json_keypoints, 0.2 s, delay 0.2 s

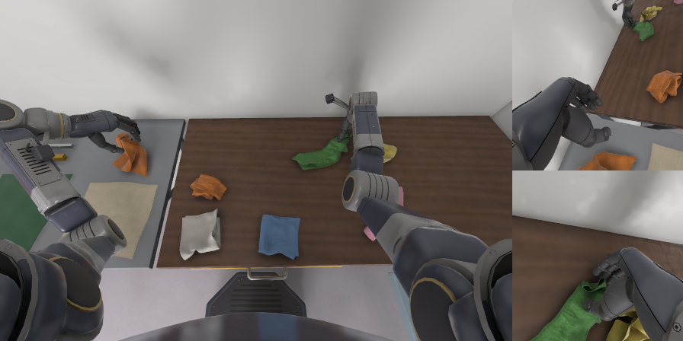R 679 -350 833, -13 8 -99, 81 -56 -15, 43, tips 15 18 124, 21 76 125, 4 76 125, -13 74 122, -28 76 109. L 495 371 1002, 15 -19 -97, -61 75 -25, 40, tips 15 -19 125, 21 -74 126, 4 -75 125, -12 -75 122, -28 -77 109. Base. Head 0 57. Camera 104 1 1471, 54 0 -84, 0 -100 0
{"right": {"points": [694.3, -359.9, 951.6, 653.6, -332.1, 837.8, 704.8, -367.6, 828.3], "thumb": [15.3, 17.8, 124.0], "index": [21.1, 75.9, 124.9], "middle": [4.5, 75.6, 125.2], "ring": [-12.6, 74.4, 122.0], "little": [-27.8, 76.2, 109.4]}, "left": {"points": [477.3, 394.7, 1118.2, 477.1, 393.9, 994.5, 513.5, 348.9, 1009.2], "thumb": [15.2, -19.5, 124.8], "index": [20.6, -73.8, 125.8], "middle": [3.8, -74.6, 125.4], "ring": [-12.2, -75.3, 121.9], "little": [-27.9, -77.1, 109.3]}, "base": [0.0, 0.0, 0.000], "head": [-0.001, 1.001]}

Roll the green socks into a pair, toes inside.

{"right": {"points": [694.8, -360.2, 953.0, 654.4, -332.6, 839.0, 705.1, -367.7, 829.7], "thumb": [15.4, 18.0, 124.4], "index": [21.2, 75.9, 124.8], "middle": [4.3, 75.2, 125.2], "ring": [-12.4, 75.9, 122.0], "little": [-27.4, 77.5, 109.0]}, "left": {"points": [477.3, 394.7, 1118.2, 477.3, 393.8, 994.6, 513.4, 349.0, 1009.1], "thumb": [15.3, -19.5, 124.8], "index": [20.6, -74.0, 125.9], "middle": [3.8, -74.5, 125.1], "ring": [-12.2, -76.1, 121.8], "little": [-27.8, -77.6, 109.3]}}
